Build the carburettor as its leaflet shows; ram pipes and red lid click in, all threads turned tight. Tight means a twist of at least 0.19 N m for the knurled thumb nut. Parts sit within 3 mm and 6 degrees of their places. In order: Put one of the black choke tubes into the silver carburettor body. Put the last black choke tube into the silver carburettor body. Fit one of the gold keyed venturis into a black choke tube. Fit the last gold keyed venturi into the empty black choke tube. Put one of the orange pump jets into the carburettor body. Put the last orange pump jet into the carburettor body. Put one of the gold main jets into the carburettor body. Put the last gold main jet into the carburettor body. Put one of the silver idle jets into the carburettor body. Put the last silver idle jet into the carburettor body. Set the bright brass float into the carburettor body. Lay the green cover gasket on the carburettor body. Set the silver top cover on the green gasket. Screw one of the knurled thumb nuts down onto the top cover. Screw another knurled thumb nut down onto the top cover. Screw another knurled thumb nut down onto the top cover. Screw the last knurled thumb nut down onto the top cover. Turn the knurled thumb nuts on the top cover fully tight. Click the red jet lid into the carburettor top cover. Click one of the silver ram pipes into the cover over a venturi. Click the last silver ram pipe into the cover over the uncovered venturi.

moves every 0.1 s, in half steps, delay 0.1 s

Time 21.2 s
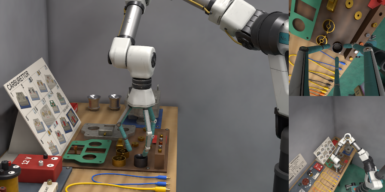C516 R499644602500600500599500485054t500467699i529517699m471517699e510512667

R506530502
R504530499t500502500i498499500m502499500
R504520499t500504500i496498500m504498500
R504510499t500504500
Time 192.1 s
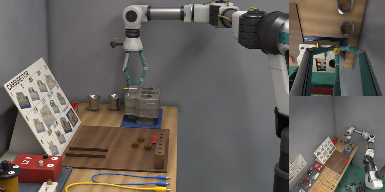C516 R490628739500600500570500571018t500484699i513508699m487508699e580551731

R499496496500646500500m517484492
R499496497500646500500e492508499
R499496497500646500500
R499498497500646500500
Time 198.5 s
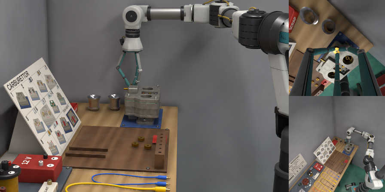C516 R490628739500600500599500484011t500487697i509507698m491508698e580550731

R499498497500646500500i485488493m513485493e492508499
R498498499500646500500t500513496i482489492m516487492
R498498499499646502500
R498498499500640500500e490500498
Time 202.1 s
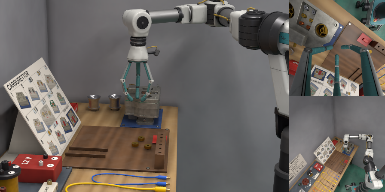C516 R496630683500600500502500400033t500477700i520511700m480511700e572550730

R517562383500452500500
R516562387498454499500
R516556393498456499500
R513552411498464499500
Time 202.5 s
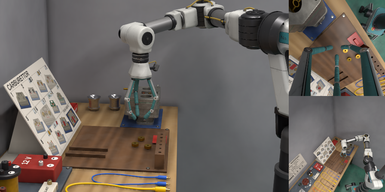C516 R499641663500600500530500405033t500477700i520511700m480511700e559551726

R510548438499476502500
R508538467499486502500
hold
hold
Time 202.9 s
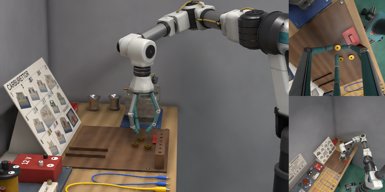C516 R500648655500600500541500409033t500477700i520511700m480511700e552552723

hold
hold
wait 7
R504510499
R506522500
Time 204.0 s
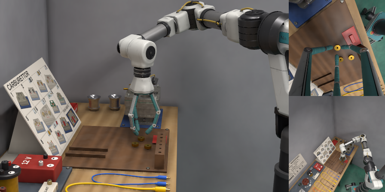C516 R500649655500600500541500409033t500477700i520511700m480511700e552552723

R507532498
R507530498t500504500i497498500m503499500
R505520498t500506500i495497500m504497500
R504510499t500506500m504497500
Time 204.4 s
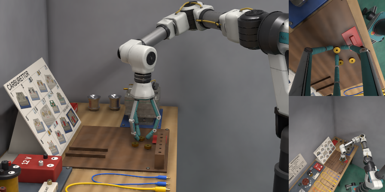C516 R500654655500600500541500409027t500480700i517510700m482510700e550552723

Rt500507500i495497500m504497500
Rt500507500i495497500m505498500
Rt500502499i499499500m501500500
Rt500506497i493496497m507496497
Rt500511495i487492494m513492494
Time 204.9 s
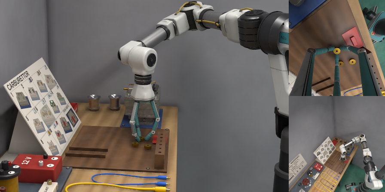C516 R500655655500600500541500409021t500484700i515509700m484509700e550552723

Rt500514495i483490493m517490493
Ri484490494m516490494
R503494499i485490494m515490494
R503488499
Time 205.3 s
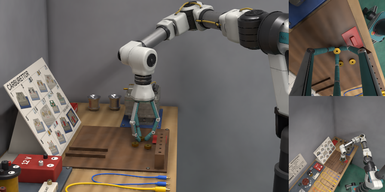C516 R500655655500600500541500409018t500485699i513509699m486509699e550552723

R504478501500494500500
R504468506500480500500e518502509
R506464513500460500500e527502512
R510466521500438500500
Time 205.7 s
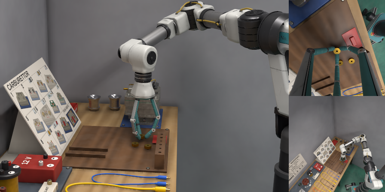C516 R501651656500600500548500412018t500485699i513509699m486509699e553552724

R511468528500420500500
R512470530500410500500
R514470533502404501500
R514472533502404501500m514489494e543494516
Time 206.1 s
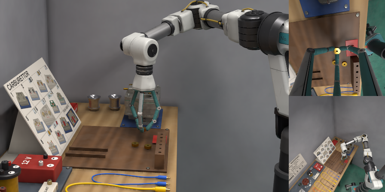C516 R502646661500600500583500444018t500485699i513509699m486509699e559550726

R514472533500402500500e544498514
R514472533500402500500e541498511
R513472535500402500500e543494511
R513470535502404501500e543490511
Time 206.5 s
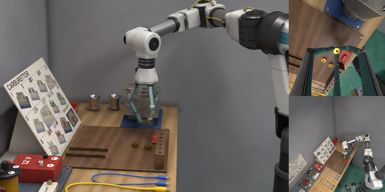C516 R504642667500600500600500500019t500485699i513509699m486509699e567550729

R514470533502404501500e543492511
R514470533502402501500e540494508
R512472532500402500500e542496509
R511472534501402498500t500512496i485489493e538496507
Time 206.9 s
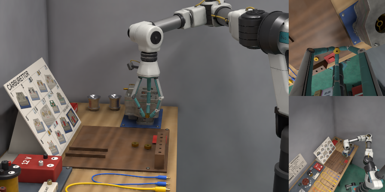C516 R506637673500600500583500555019t500485699i513509699m486509699e574549730

R511470534500404500500e537494505
R512470532500404500500e537494505
R514472533500404500500t500513496i486489494e538496506
R514472533500402500500e533496502
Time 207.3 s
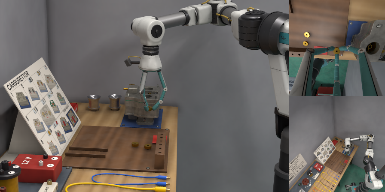C516 R508632679500600500539500592018t500485699i513508699m485508699e580548731

R512470532500402500500e537496505
R512470532502402501500e533496502
R512470532502402501500e531496503
R514472533502402501500e532500501
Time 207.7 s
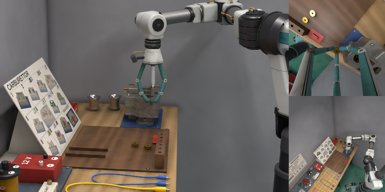C516 R510627685500600500480500598018t500485699i513508699m485508699e586547731

R512470532500404500500e532500501
R511472534501404498500e529504502
R511472534501404498500
R512472532501402498500
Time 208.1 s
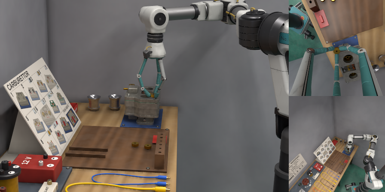C516 R511623691500600500429500571018t500485699i513508699m485508699e592547732

R512472532500404500500i487488494e526498499
R511472529500408500500e523504500
R510480525500422500500
R506494517502440501500
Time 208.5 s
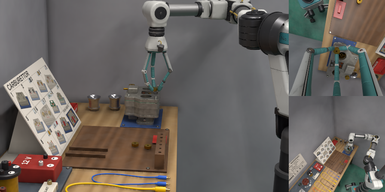C516 R513618697500600500402500521018t500485699i513507699m485508699e596547732

R505502510502462501500
hold
hold
R501498498500498500500
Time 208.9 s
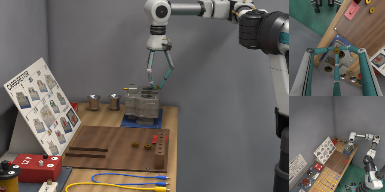C516 R514618700500600500400500499018t500485699i513507699m485508699e598547731

hold
hold
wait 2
Ri486490494m514489494
R499498496
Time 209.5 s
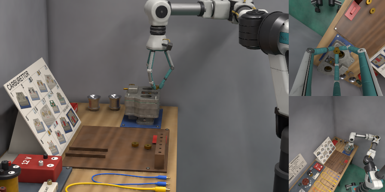C516 R514618700500600500400500498018t500485699i513507699m485508699e598547731

hold
hold
hold
hold
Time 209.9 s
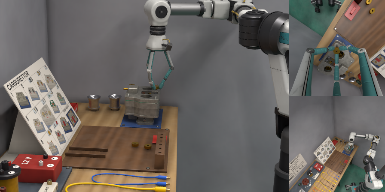C516 R514619699500600500400500498018t500485699i513507699m485508699e597547731

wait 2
R499508496
R500518494
R501528492
R501530492499500497500
R501526492e493510502
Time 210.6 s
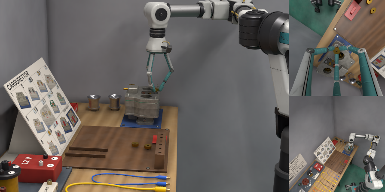C516 R514622699500600500400500499018t500485699i513507699m485508699e597547732

R501520496
R501516496
R501514498
hold
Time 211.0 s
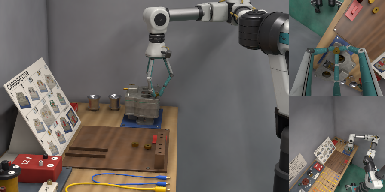C516 R514626698501600500400501499019t500485699i513507699m485507699e596548732

hold
hold
R499500496502550501500i488490495m515491494e497502501
R499500497502598501500
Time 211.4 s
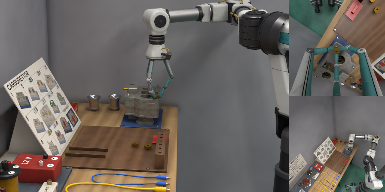C516 R514627698501600500400501500018t500484700i513507699m485507699e596548732

R499500497500634500500e500498500
R499500497500644500500e500500500
R499498497500648500500
R499498497502648501500e500500500
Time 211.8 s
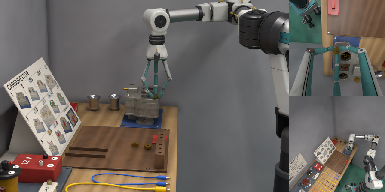C516 R514627698501600500428501570018t500484699i513507699m486508699e596547732

R499500497502648501500
R498500499500648500500e500502500
R498498499500648500500i487490495m514488494e496504501
R498498499500646500500
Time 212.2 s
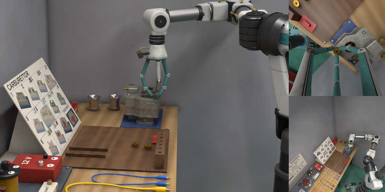C516 R514627699501600500509500600018t500485699i513507699m486508699e596547732

R498500499502646501500e497500501
R501500498502648501500
R501500498502648501500e496500499
R501500498500648500500
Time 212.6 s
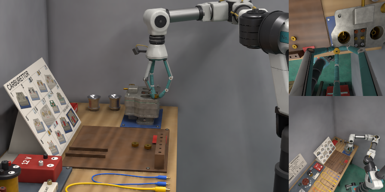C516 R514627699501600500583500556019t500485699i514507699m485508699e596546732

R501500498500648500500e496500499
R501500498500648500500
R501500498501648498500e496498501
R501500498501648498500
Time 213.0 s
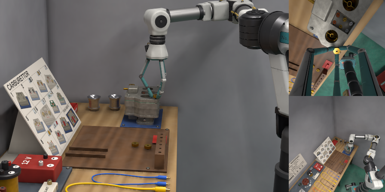C516 R514627699500600499596500471019t500485699i514507699m486508699e597545731

R501500498501648498500e496500501
R501500496502646501500
R501500496502646501500i486491494e496502499
R501500496500646500500
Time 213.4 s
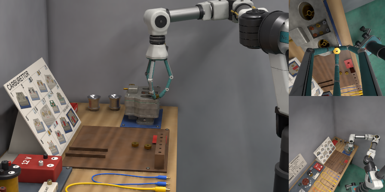C516 R514627699500600500538500407018t500484699i514507699m486508699e596544731

R501500496500646500500e496496499
R499498496500646500500e492498499
R499498496501646498500
R499500496501638498500t500510497i490493496m510491496e496496501
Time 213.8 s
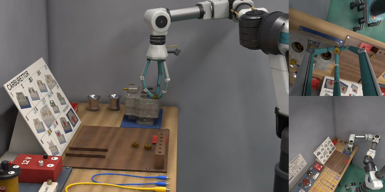C516 R514627698500600500452500412018t500484699i513507699m486508699e596544731

R499498496500598500500t500504499i497498499m503497499
R499496496500542500500t500499500i501500500m500501500
R501494496500466500500t500499500i501501500m499501500
R501494498500406500500t500499500i502501500m499501500e499508502
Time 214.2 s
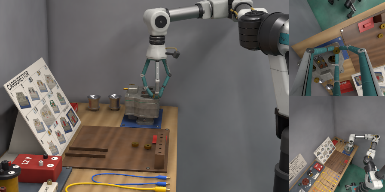C516 R514627698501600500415501447021t500482700i515507699m485509699e596543731

R501494498500370500500t500498500i502501500m498501500
R501494498499358502500t500497500i503502500m497502500e504512501
R501498498500354500500t500498499m499501500
R501498498500352500500m499500500e497514501
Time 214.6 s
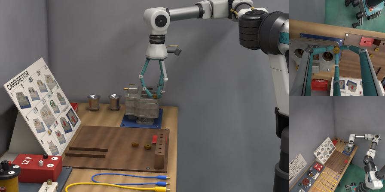C516 R514627698500600500475500403028t500479700i517509699m482510699e596544731

R501498498500352500500t500499500i501501500m499500500
R501498498500354500500e497512501
R503498499500354500500m499501500
R501496498500354500500e502506501
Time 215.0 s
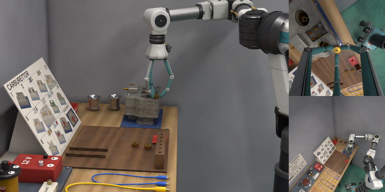C516 R514627698501600500560500420030t500478700i519510699m481510699e596545731

R501496498500354500500
R501498498500354500500e497510501
R501498498500354500500
R501498498499354502500e502510501
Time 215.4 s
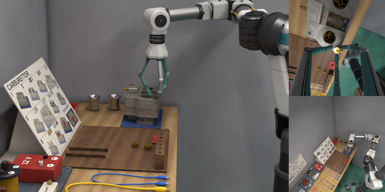C516 R514627698501600500600499495031t500478700i519510699m481511699e596546731

R501498498499354502500
R501498496499354502500e498512499
R501496496500352500500
R501498498500352500500e496510501
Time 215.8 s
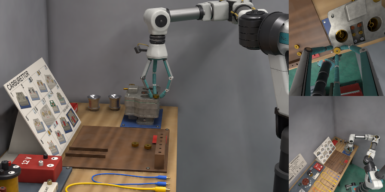C516 R514627698500600500567500575031t500478700i519510699m481511699e597547732

R501498498500354500500
R501498498500354500500e502506501
R501496498500354500500
R501498498500354500500e502506501
